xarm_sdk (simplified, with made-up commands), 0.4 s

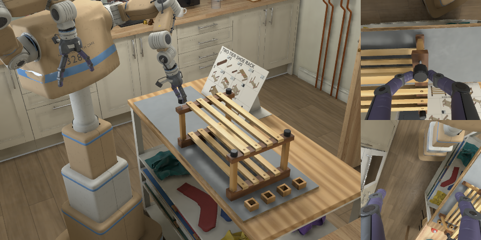R 284 -201 526, 0 0 -100, 0 100 0, 126, tips 0 -74 146, 0 74 147. L 427 227 267, 10 23 -97, -91 42 0, 21, tips 0 19 146, 0 -19 146. Base. Camera 1434 -1033 1161, -53 66 -53, 80 60 -5
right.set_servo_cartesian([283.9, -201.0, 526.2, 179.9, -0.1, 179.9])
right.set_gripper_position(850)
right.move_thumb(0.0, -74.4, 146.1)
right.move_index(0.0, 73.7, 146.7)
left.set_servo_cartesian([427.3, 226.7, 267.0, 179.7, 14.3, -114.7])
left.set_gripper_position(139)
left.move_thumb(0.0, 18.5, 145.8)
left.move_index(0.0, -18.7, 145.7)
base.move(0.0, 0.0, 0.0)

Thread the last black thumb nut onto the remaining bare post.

right.set_servo_cartesian([283.9, -200.8, 526.2, 180.0, -0.1, 179.9])
right.move_index(0.0, 73.6, 146.8)
left.set_servo_cartesian([427.4, 227.3, 256.4, 179.8, 14.3, -114.7])
left.set_gripper_position(37)
left.move_thumb(0.0, 3.2, 140.0)
left.move_index(0.0, 3.2, 136.6)
